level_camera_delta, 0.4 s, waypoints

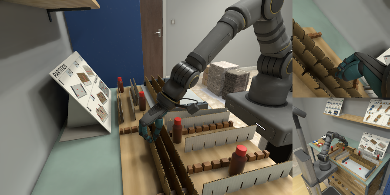R 1 337 395, 0 100 0, -97 0 -24, 0, tips 13 33 104, 18 45 105, 3 45 104. Base. Camera 402, -2 44 90, 100 5 0

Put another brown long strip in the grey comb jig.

R500490500499495499500t500509496i500492497m500496499 B500500500
